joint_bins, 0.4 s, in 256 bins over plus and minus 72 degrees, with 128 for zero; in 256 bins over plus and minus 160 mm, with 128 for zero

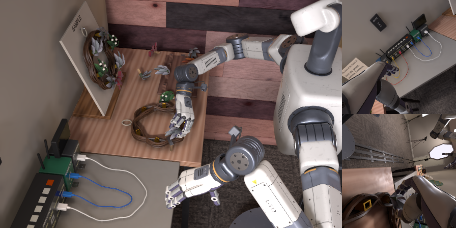R joints 49 50 -62 111 97 -55 -88, 472 -79 56, 43 32 -85, -54 84 4, 35, tips 5 21 123, 22 70 125, 5 73 125, -10 43 56, -22 41 51. L joints -14 76 52 131 83 -96 30, 380 404 284, 0 0 -100, -100 0 0, 96, tips 15 12 123, 21 -106 124, 4 -106 125, -13 -107 122, -28 -104 102. Torso joints 659. Base. Camera 371 1054 1141, 8 -75 -66, -99 -12 1

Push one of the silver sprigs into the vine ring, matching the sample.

126 128 127 127 127 129 126 54 128 128 128 128 128 128 128 128 128 128 128 128 128 128 128 128 128 128 128 128 128 128 255 128 128 128 128 128 128 128 128 128 128 128 128 128 128 128 128 128 128 128
